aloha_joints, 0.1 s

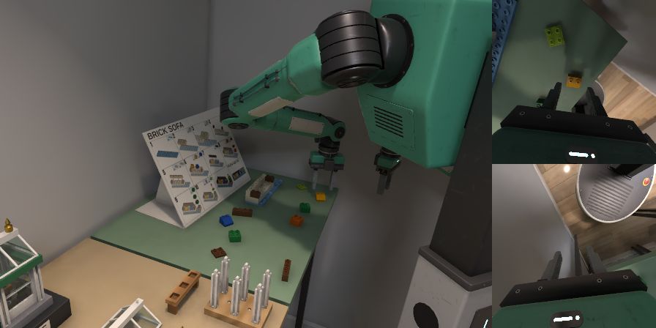R joints -5 23 -25 126 20 -111 5, 350 -199 82, -1 0 -100, -51 86 1, 50. L joints 61 13 -99 92 60 -77 -116, 466 -35 55, 0 0 -100, -35 -94 0, 50. Torso joints 791. Base. Camera -521 694 608, 85 -37 -38, -37 -93 7
[1.060, 0.231, -1.719, 1.611, 1.050, -1.345, -2.027, 0.45, -0.083, 0.393, -0.433, 2.204, 0.343, -1.940, 0.080, 0.45, 0.791, 0.000, 0.000, 0.000]

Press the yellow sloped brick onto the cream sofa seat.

[1.060, 0.234, -1.719, 1.612, 1.050, -1.344, -2.028, 0.45, -0.081, 0.392, -0.434, 2.202, 0.343, -1.940, 0.080, 0.45, 0.791, 0.000, 0.000, 0.000]
